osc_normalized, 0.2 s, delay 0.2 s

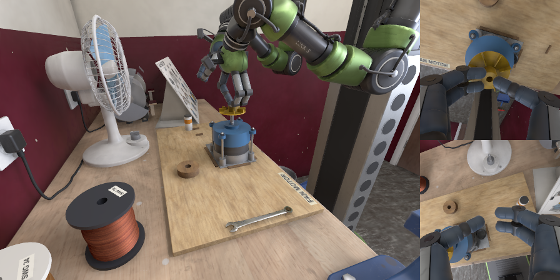R 544 -66 218, 57 -2 -82, -18 -98 -10, 14, tips 0 -16 129, 12 15 131, -12 15 131. L 504 84 170, 0 0 -100, 13 -99 0, 10, tips 0 13 128, 12 -14 130, -12 -15 131. Base. Camera 721 562 322, -27 -86 -44, -95 32 -3

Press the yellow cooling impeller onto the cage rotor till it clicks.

[0.000, 0.000, 0.000, 0.000, 0.000, 0.000, 0.77, 0.000, 0.000, 0.000, 0.000, 0.000, 0.000, 0.000, 0.000, 0.000, 0.001, -0.002, -0.023, 0.000, 0.000, 0.000, 1.00, 0.000, 0.000, 0.000, 0.000, 0.000, 0.000, 0.000, 0.000, 0.000, 0.000, 0.000, 0.000]
